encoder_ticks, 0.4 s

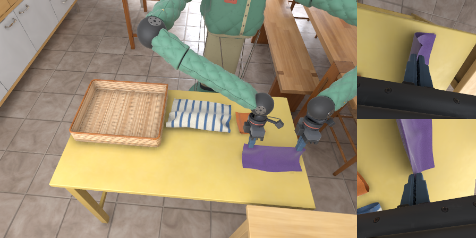R joints 92 18 -107 89 -103 67 -16, 856 77 86, 26 4 -97, 97 3 26, 2. L joints 90 50 -104 100 75 -65 -34, 849 280 87, 26 -3 -96, 96 3 26, 2. Torso joints 641. Base. Camera 1398 -185 943, -60 -6 -80, -11 99 1
3093,2249,830,3059,875,2808,1867,2,3072,2615,860,3185,2902,1307,1660,2,641,0,0,2048

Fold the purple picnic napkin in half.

3076,2269,779,3185,666,2783,2053,4,3022,2671,840,3309,2680,1371,1813,6,642,0,0,2048
